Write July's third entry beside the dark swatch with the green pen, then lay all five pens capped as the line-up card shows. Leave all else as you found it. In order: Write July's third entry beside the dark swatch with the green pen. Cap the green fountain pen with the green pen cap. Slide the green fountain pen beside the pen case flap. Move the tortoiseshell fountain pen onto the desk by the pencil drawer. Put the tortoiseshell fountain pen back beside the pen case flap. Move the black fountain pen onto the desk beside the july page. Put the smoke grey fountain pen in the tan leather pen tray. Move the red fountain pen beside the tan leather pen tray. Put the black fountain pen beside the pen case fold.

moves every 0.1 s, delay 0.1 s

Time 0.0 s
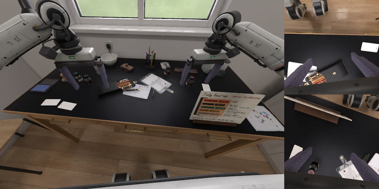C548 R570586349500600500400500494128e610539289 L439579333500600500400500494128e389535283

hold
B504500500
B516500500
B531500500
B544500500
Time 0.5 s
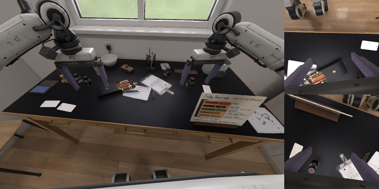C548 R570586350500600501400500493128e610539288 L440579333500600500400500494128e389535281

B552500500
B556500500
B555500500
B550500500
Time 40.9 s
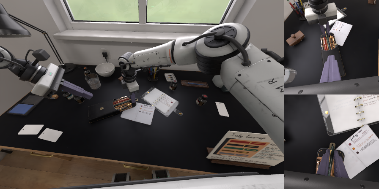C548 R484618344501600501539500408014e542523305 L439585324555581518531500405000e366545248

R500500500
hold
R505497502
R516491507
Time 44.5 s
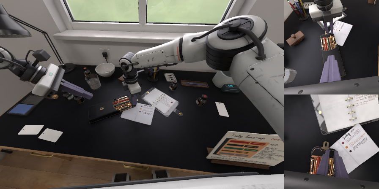C548 R486617339501600500539500408015e546520305 L439585324555582518531500405000e366545247

R492503497
R496502498
hold
hold
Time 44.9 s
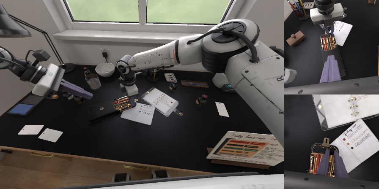C548 R483618338501600501539500408015e544522305 L439585324555581518531500405000e366545247

R500500500500500500485
hold
hold
hold
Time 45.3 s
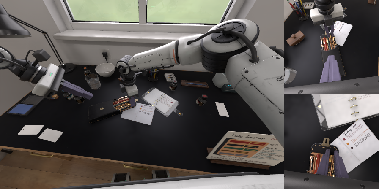C548 R483618338501600501539500408015e544522305 L439585324555581518531500405000e366545247

hold
hold
hold
hold
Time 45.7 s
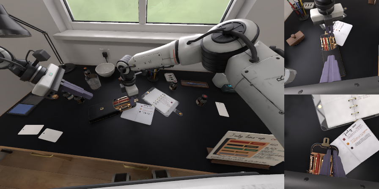C548 R483618338501600501539500408006e544522305 L439585324555581518531500405000e366545247

R502499502
R505498504
R511498507
R515499508
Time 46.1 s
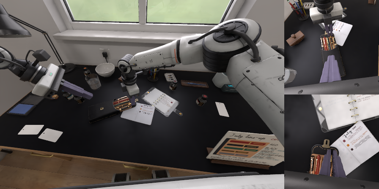C548 R485618339501600501539500408006e545522305 L439585324555581518531500405000e366545247

R517499508
R517498507
R512491504
R506483499
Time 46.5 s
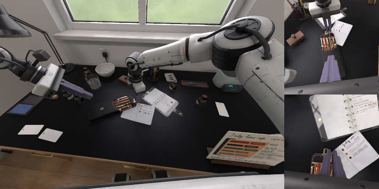C548 R492617342500600501539500408006e551521306 L439585324555581518531500405000e366545247

R505481485
R506485469
R507490458
R507495452
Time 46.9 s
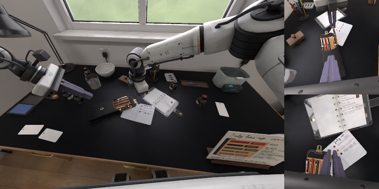C548 R495610333500600501539501408006e556513305 L439585324555581518531500405000e366545247

R508499449498500500500
R508503447
R508508448
R507512452e496488495
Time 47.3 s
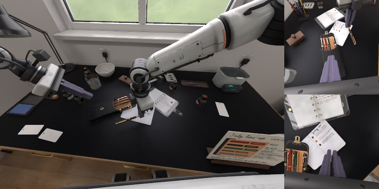C548 R498610310500600501539501408006e562505301 L439585324555581518531500405000e366545247

R505519461
R504524472
R502519485
R500511495500500501520
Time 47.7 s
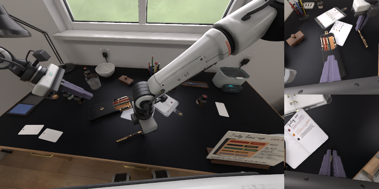C548 R500619295501600500539500408006e558502301 L439585324555581518531500405000e366545247

R499505499
hold
hold
hold
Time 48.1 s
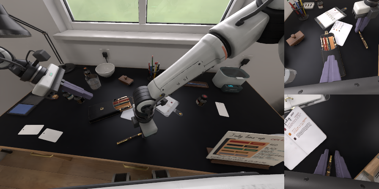C548 R500620294500600500539500408027e557504301 L439585324555581518531500405000e366545247

R500500501
hold
hold
hold
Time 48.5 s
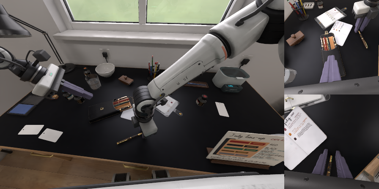C548 R500621295500600500539500408026e557504301 L439585324555581518531500405000e366545247

R487496494
R473492488
R463492485 L499500500
R458496483e458498491
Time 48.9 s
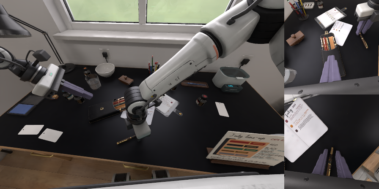C548 R492618291500600500539500408026e552504301 L439585324555582518531500405000e366545248

R460499483e455494486
R466499485e464495486
R481499491e481499492
R494500498e495500498
